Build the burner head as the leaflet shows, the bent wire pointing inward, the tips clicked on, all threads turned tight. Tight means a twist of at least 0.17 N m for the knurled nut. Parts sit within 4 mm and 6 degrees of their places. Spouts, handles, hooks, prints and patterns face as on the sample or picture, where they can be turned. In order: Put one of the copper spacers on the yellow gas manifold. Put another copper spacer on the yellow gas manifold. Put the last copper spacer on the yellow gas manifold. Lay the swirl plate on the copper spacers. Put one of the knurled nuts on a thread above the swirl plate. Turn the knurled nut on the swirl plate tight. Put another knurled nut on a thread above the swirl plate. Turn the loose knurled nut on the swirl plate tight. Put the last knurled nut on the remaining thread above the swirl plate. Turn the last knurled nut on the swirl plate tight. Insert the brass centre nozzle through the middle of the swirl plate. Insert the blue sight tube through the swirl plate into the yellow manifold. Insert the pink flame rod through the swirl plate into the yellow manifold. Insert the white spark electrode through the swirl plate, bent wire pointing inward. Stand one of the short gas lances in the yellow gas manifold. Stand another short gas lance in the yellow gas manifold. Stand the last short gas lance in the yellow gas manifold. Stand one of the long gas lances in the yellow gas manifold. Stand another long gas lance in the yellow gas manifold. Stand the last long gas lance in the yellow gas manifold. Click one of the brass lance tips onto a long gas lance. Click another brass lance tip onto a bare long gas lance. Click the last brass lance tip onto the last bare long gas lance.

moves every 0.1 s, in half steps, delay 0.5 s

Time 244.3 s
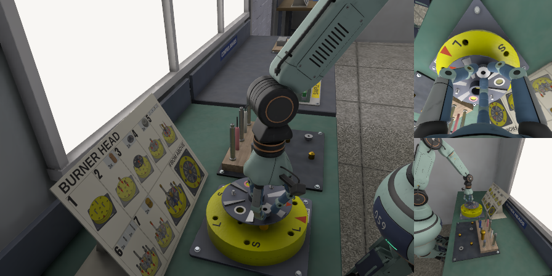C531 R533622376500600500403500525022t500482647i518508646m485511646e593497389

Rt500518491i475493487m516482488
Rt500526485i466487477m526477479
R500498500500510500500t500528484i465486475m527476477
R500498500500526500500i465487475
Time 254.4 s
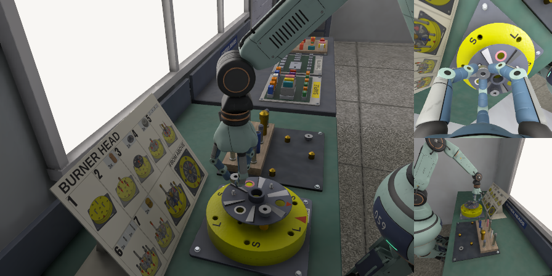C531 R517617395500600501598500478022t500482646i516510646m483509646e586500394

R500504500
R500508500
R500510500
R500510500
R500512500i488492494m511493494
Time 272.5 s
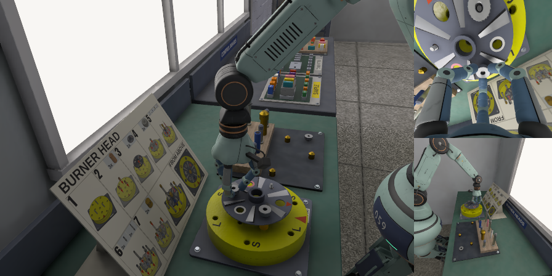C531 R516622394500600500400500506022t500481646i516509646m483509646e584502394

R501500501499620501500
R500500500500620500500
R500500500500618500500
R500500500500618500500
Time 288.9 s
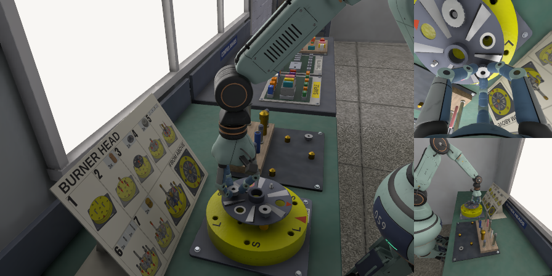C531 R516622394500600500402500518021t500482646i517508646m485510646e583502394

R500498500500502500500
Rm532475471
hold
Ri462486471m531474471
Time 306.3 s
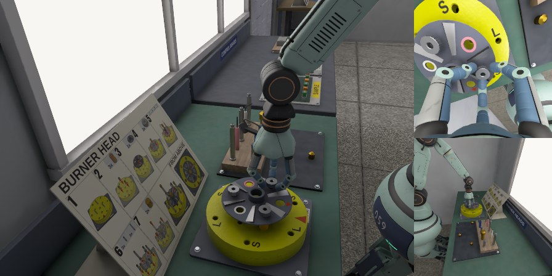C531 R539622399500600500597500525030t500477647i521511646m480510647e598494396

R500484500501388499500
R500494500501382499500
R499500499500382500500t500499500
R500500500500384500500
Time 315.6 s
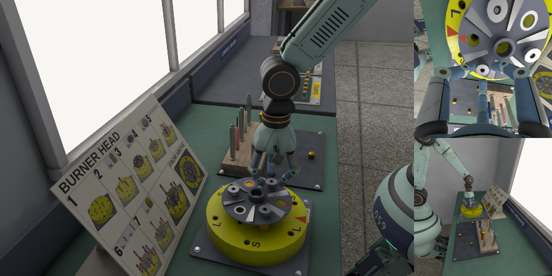C531 R539619399500600500409500541034t500475647i522513647m478512646e600493396

R500500500501382499500
R500500500501382499500
R500500500500382500500
R500500500500384500500
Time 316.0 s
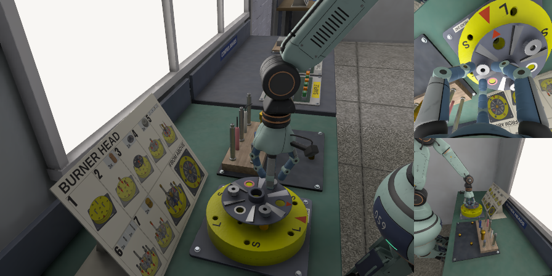C531 R539619399500600500411500455034t500475647i522513647m478512646e600493396

R500500500500382500500
R500502500500380500500
R500506500500380500500
R500510500503382500500
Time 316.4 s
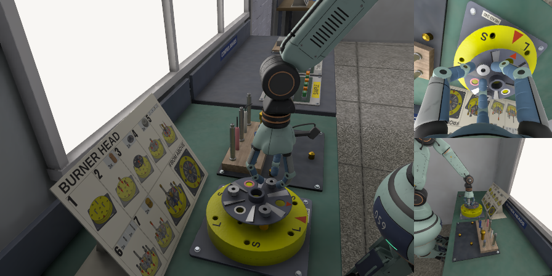C531 R539619399500600500478500402034t500475647i522513647m478512646e600493396

R500510500501390501500
R500506500500432500500
hold
hold
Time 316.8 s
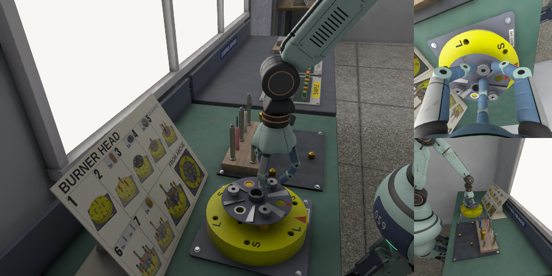C531 R539620399500600500562500421034t500475647i522513647m478512646e600494396

R500500500500500500500
hold
Rt500505500i496497500m504498500
hold
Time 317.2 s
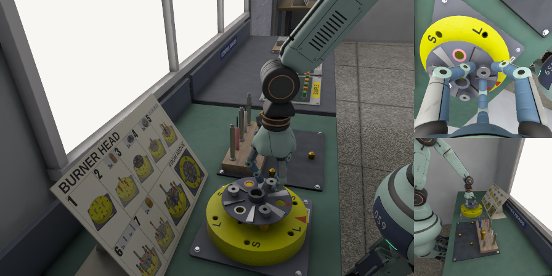C531 R539621399500600500597500474034t500475647i522513647m478512646e599494396

Rt500505500i496497500m504498500
Rt500505500i495497500m504498500
Rt500505500i495498500m502499500
Rt500501499i498499499
Rt500504497i493496496m507496496
Rt500508496i489493494m512493494
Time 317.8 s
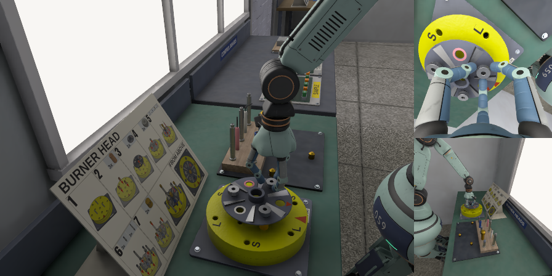C531 R539621399500600500597500474027t500479647i519511647m481511647e599494396

R500500500500508500500t500509496i488493494m512493494
R500500500500550500500
R500500500500594500500t500509496i488494494
R500500500500614500500i487494493m512493494
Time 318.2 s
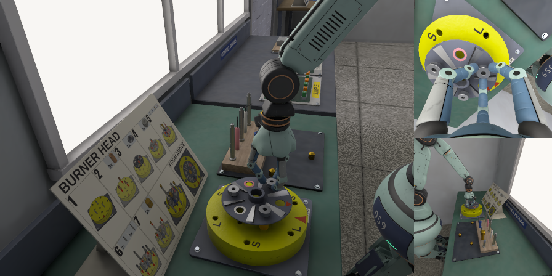C531 R539621399500600500597500474024t500481646i517510647m482511647e599494396

R500500500500616500500t500510496i486493493m513492494
R500500500499618501500
R499500499499618501500
R499500499500620500500
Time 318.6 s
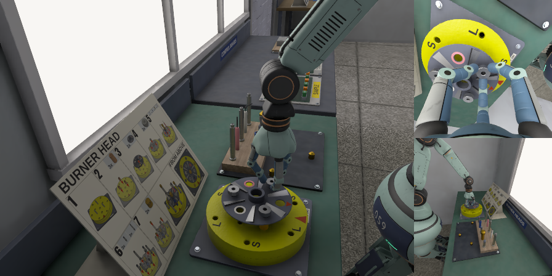C531 R539621399500600500581500441022t500482646i517509646m483510646e599494396

R499500499500616500500
R499500501500616500500
R499500501500620500500
R497500500499618501500t500510495i485495493m511492494
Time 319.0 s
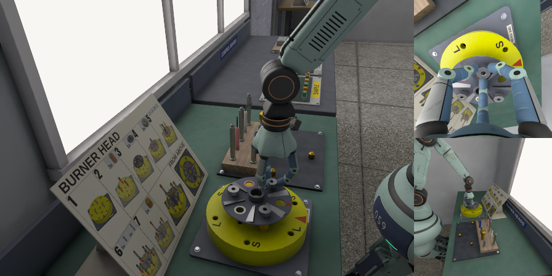C531 R540621399500600500506500400022t500482646i517509646m484510646e599494396

R497500500499616501500
R499500501500618500500
R499500501500618500500
R499500501499618501500
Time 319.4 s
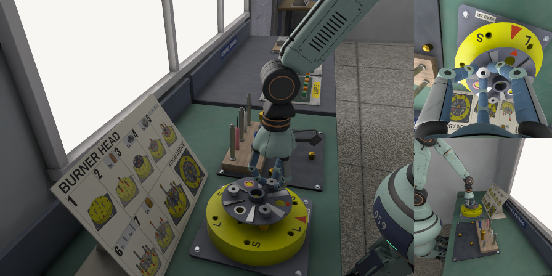C531 R540621399500600500427500432022t500482646i517508646m484510646e599494396

R499500501499620501500
R499500501500618500500
R499500501500618500500
R499500501500616500500
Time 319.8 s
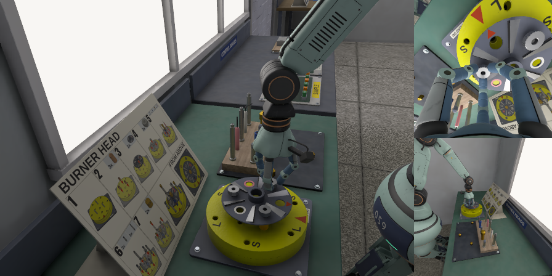C531 R540622399500600500401500513022t500482646i517509646m484510646e599494396

R499500501500618500500
R499500501500618500500
R500500503501618501500
R500500503501620501500
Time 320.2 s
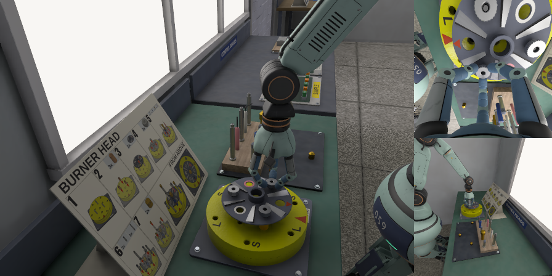C531 R540622399500600500448500585022t500481646i517509646m483509646e599494396

R500500500499618501500
R500500500499616501500
R501498501500610500500i487494493m513492493
R500498500500570500500
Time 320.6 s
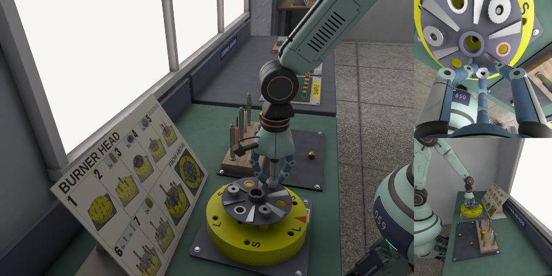C531 R539622399500600500544500590022t500481646i516509646m483509646e598494396

R500500500500524500500
hold
hold
Rt500508497i491495496m510494495
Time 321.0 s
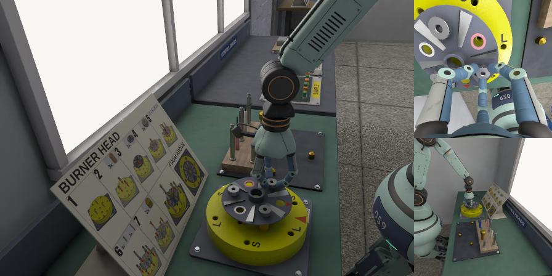C531 R539622399500600500593500536022t500482646i516509646m483509646e599494396

Rt500503499i497498499m503498499
Rt500499500i501501500m499500500
Rt500497500i502502500m497502500
Rt500496500i503502500m497502500
hold
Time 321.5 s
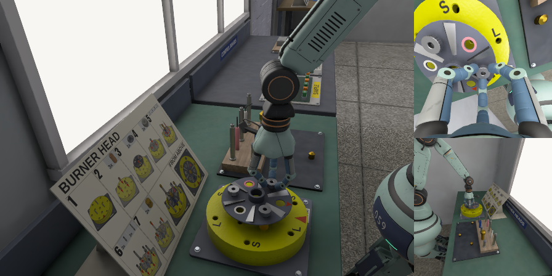C531 R539622399500600500597500526024t500481646i517509647m482510647e599494396

Ri502501500
Rt500498500i502501500m499501500
R500498500500492500500
R500492500500450500500
R500486500501408499500t500499500
R500490500501388499500
R500496500500384500500
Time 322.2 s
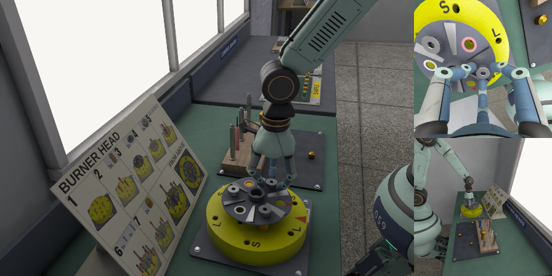C531 R539622399500600500597500526031t500477646i520511647m479511647e599494396

R500500500500384500500
R500500500500382500500
R500500500500380500500
R500500500500380500500
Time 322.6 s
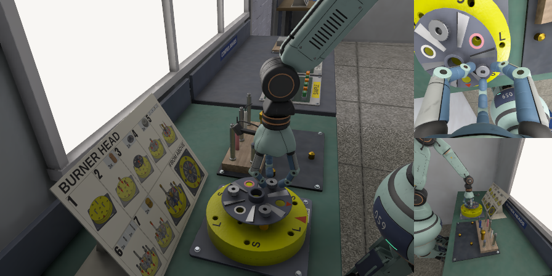C531 R539620399500600500574500567033t500475646i521512647m478512647e600493395

R500500500500382500500
R500500500501382499500
R500500500501384499500
R500500500500382500500
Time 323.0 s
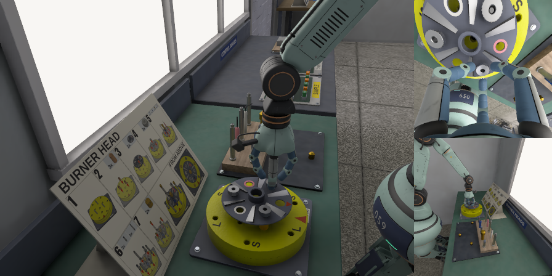C531 R539620399500600500496500600033t500475646i521512647m478512647e600493395

R500500500500382500500
R500500500500382500500
R500500500501384499500
R499500501501384499500
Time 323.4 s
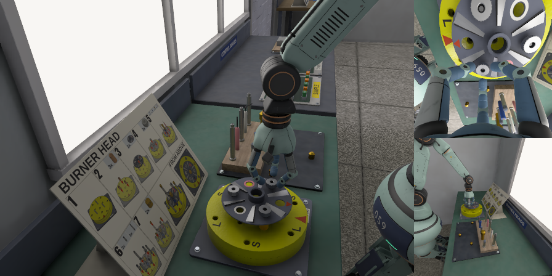C531 R539620399500600500420500560033t500475646i521512647m478512647e600493395

R500500500500382500500
R500500500500382500500
R500500500501382499500
R500500500501384499500
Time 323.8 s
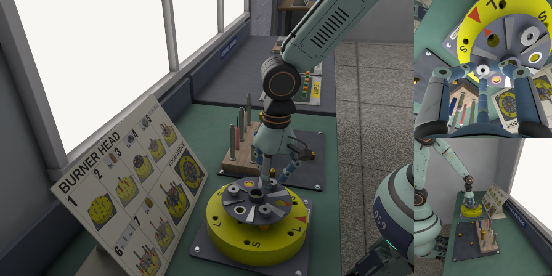C531 R539619399500600500403500476033t500475646i521512647m478512647e600493395

R500500500500384500500
R500500500500380500500
R500504500500384500500
R500506500500382500500
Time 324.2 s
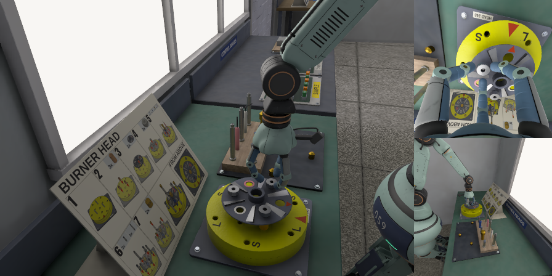C531 R539619399500600500468500405033t500475646i521512647m478512647e600493396

R500508500500384500500
R500510500500388500500
R500508500501432501500
R500502500501474501500
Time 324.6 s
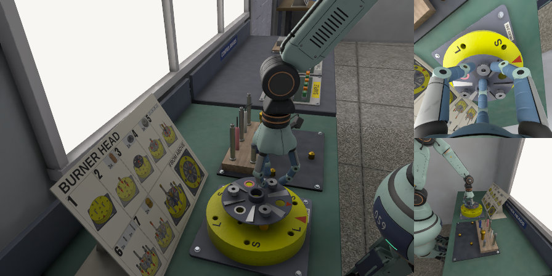C531 R539620399500600500544500410033t500475646i521512647m478512647e600493396

hold
hold
Rt500504500i496498500m505498500
hold
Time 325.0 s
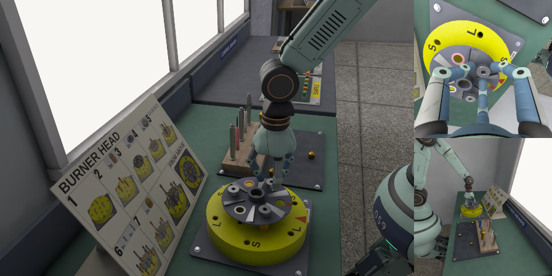C531 R539621399500600500595500470033t500475646i521512647m478512647e599494396

Rt500504500i496498500
Rt500504500i495497500m505497500
Rt500504500i499500500m500500499
Rt500504500
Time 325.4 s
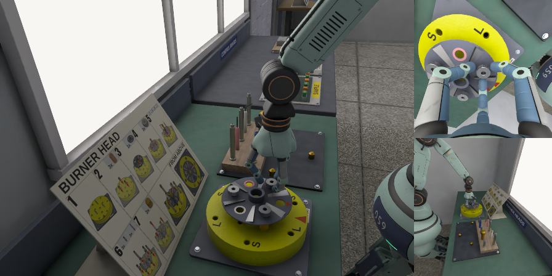C531 R539621399500600500597500474032t500476646i521512647m479512647e599494396

Rt500502499i495497498m505497498
Rt500505497i489494495m511493495
Rt500509495i485491492m516491493
Rt500510495i485491492m516491492
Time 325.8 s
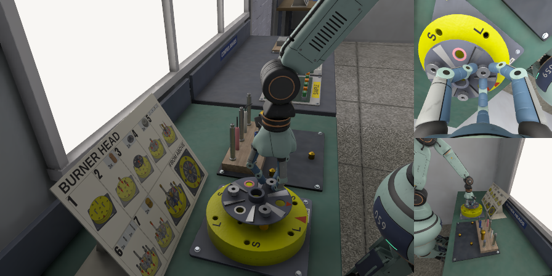C531 R539621399500600500597500474025t500481647i518510647m482511647e599494396

R500500500500508500500m515492493
R500500500500550500500
R500500500500594500500i485493493
R500500500500612500500
R500500500500618500500
R500500500499620501500
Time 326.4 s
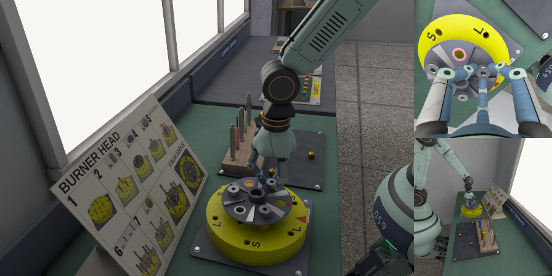C531 R539622399500600500596500472022t500482646i517509646m483510646e599494396

R500500500499618501500
R499500501500618500500
R499500501500618500500
R500500500499618501500
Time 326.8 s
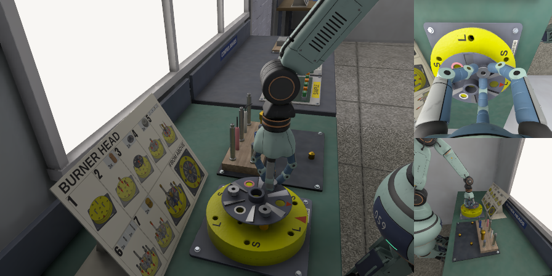C531 R540622399500600500549500413022t500482646i517509647m484510646e599494395

R500500500499620501500
R499500501500616500500
R497500500500616500500
R497500500499616501500
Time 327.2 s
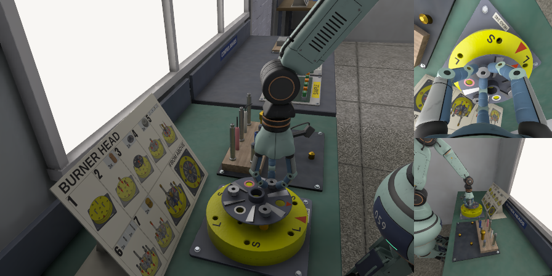C531 R540622399500600500464500407022t500482646i517509647m484510646e599494396

R499500501499618501500i483495492m513492493
R499500501500620500500
R499500501500618500500
R499500501499618501500
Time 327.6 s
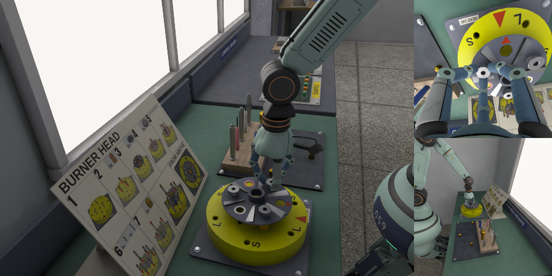C531 R540622399500600500405500470022t500481646i517508647m484510646e599494396

R499500501499618501500
R499500501500618500500
R499500501500618500500
R499500501500616500500
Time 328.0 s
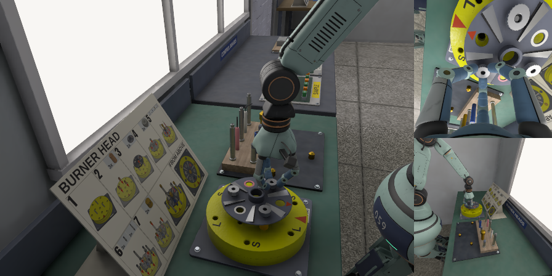C531 R540622399500600500416500555022t500481646i517509647m484509646e598494396

R500500500500616500500
R500500500501618501500
R500500500501620501500
R500500500499620501500i486494493
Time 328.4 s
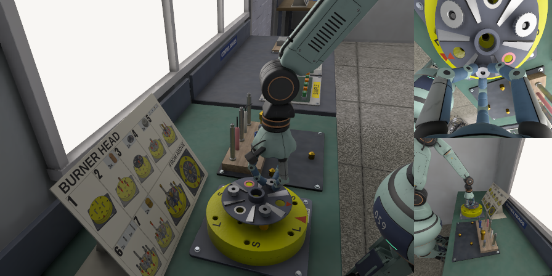C531 R539622399500600500490500600022t500481646i516509646m483509646e598494396

R499500501499608501500
R500500500500570500500
R500500500
R500500500500504500500
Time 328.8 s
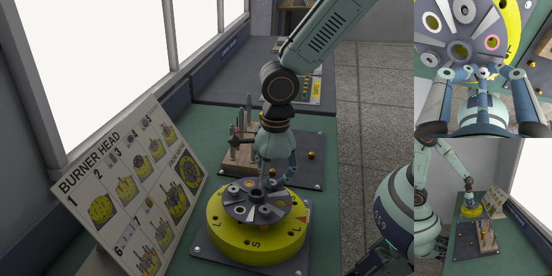C531 R539622399500600500571500570022t500481646i516509646m483509646e598494395

hold
hold
Rt500507497i489495495m511494495
Rt500503499i496498498m504498498
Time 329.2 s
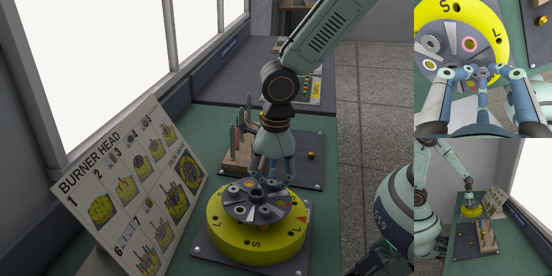C531 R539622399500600500597500526022t500482646i516509646m483509647e598494396

Rt500499500i501501500m499501500
Rt500497500i503502500m497502500
Rt500495500i503502500m496502500
hold
Rt500498500i503502500
Rt500499500i502501500m499501500
R500498500500492500500
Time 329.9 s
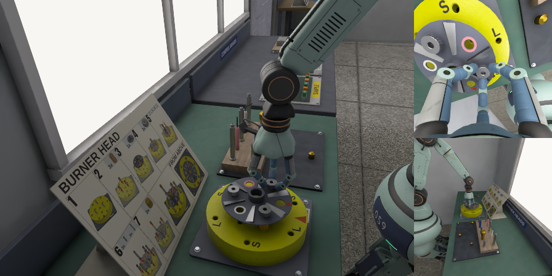C531 R539622399500600500597500526026t500480646i518510647m481510647e598494396

R500492500500452500500
R500486500500410500500
R500490500500390500500t500499501
R500498500500390500500
R499500501501386499500
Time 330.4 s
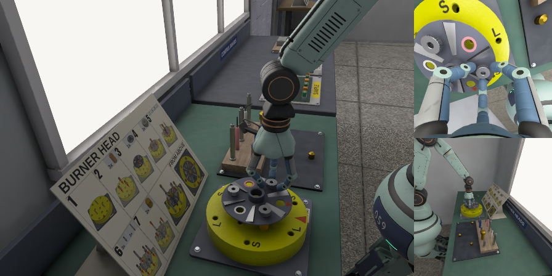C531 R539622399500600500597500526033t500476646i521512647m478512647e599494396

R499500501501386499500
R500500500500388500500
R500500500500386500500
R500500500500388500500
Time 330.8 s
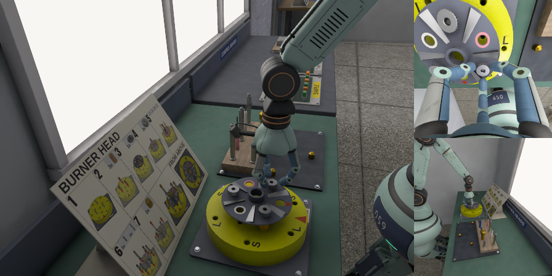C531 R540620399500600500560500580034t500475647i521512647m478512647e600493396

R500500500500386500500
R500500500500386500500
R500500500500386500500
R500500500501388499500
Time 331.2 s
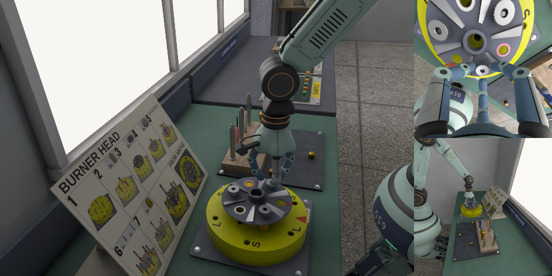C531 R539620399500600500480500598034t500475647i521512647m478512647e600493395

R500500500501386499500
R500500500500386500500
R500500500500388500500
R500500500500390500500
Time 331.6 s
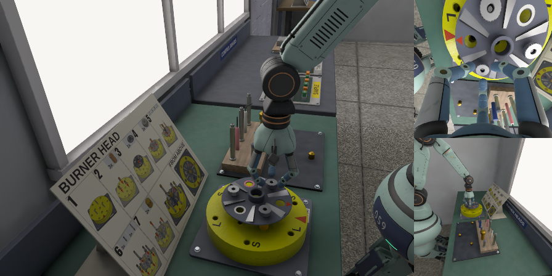C531 R539620399500600500413500550034t500475647i521512647m478512647e600493396

R500500500501386499500
R500502500501386499500
R500506500500386500500
R500510500500386500500
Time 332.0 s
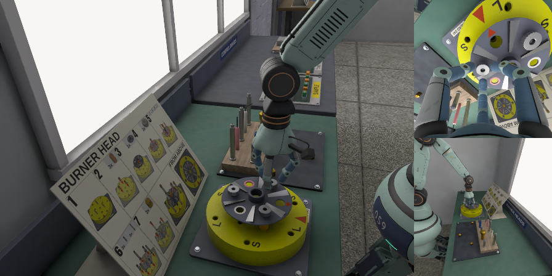C531 R539620399500600500405500467034t500475647i521512647m478512647e600493396

R500510500500394500500
R500506500500434500500
hold
hold
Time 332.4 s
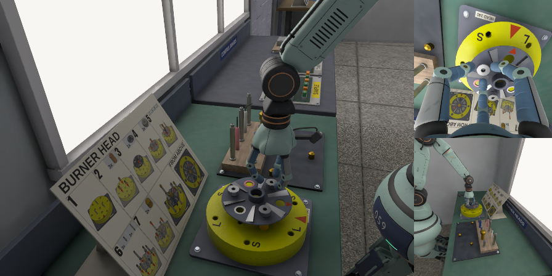C531 R539620399500600500462500408034t500475647i521512647m478512647e600494396

Rm499502501
Rt500506500i495497500m504499501
hold
Rt500506500m504498500
